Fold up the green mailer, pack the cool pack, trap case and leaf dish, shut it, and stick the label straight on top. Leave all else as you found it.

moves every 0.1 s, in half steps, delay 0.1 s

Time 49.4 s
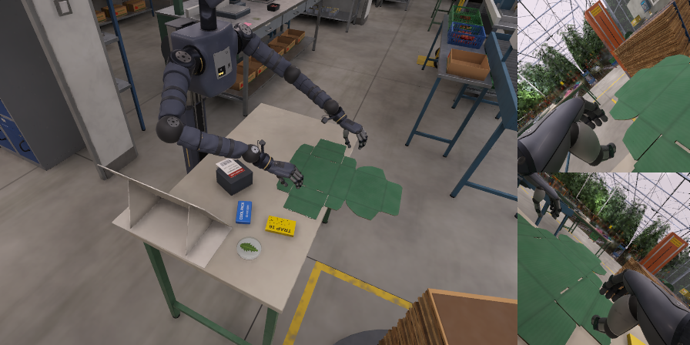C543 R542709470540591493590459484040t515520624i521574625m504574625r487575622l472577609e428643464 L624709539531592474430540559040t515481624i521425625m504426625r487425622l472423609e549664633

hold
hold
hold
L502500501
hold
hold
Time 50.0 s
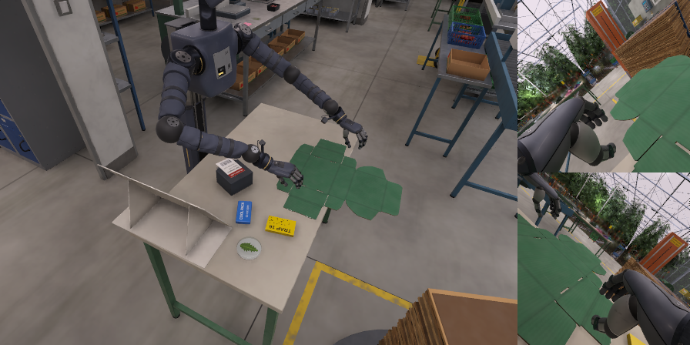C543 R542709470540591493590459484040t515520624i521574625m504574625r487575622l472577609e428643464 L624709539531591474430540558040t515481624i521425625m504426625r487425622l472423609e549665633

hold
R502532501 L496532501
R506562502500498500500 L490562499
R508566503 L488566498
R508546503e513532513 L492546497
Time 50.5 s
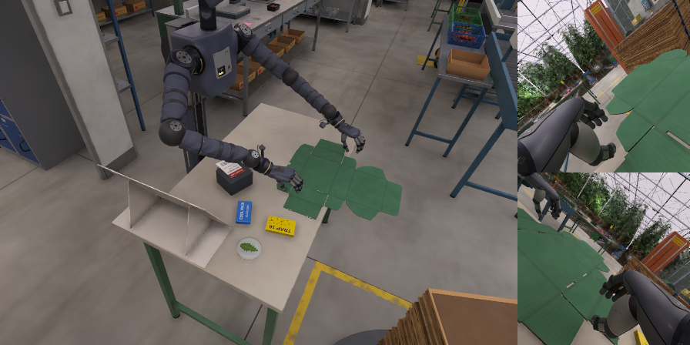C543 R542717470540591493590460485040t515520624i521574625m504574625r487575622l472577609e429648465 L622717539531591474430540559040t515481624i521425625m504426625r487425622l472423609e547667631

R503524503 L496524499
R501508504 L496508501
R502504513 L492506510
R502502524 L489506520t501503501e500508532
R498502537t501497501 L487504533t501504501e502508545
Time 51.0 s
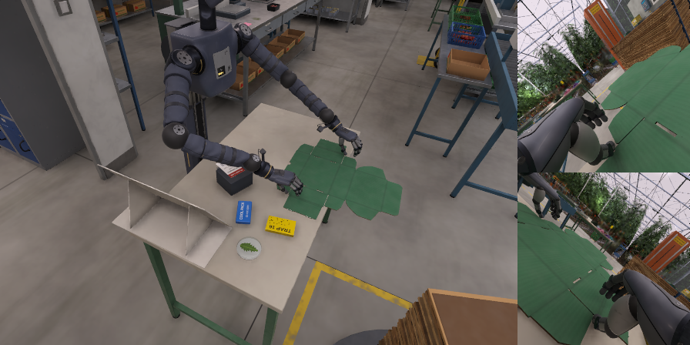C543 R543721473540591493590459485038t513522624i521574625m504574625r487575622l472577609e431653467 L620721540531591474430541558036t515477624i521425625m504426625r487425622l472423609e545671633

R490502547t502496501 L487504544t501506501
R487502557t503496501 L486504552t501507501
R485504563t504496501 L486504559t501507501
R484504566502502501500t505496501 L485506563t501507501
R482504572 L484506566500502500500t501508501
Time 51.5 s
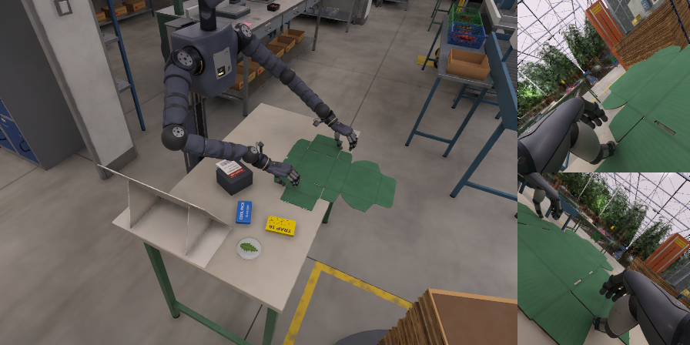C543 R540721485540591493590459485039t513521624i521574625m504574625r487575622l472577609e429655468 L617721552532591474430541558038t515478624i521425625m504426625r487425622l472423609e544672645

R481504576t505496501e503518510 L483506570
R482504578t505496501e505520510 L482506572t501508500
R480506578501502498500t505496501e504526514 L481508569499502502500t501508500
R478506577t506497500 L481508569
R480506578 L481506569t501508501
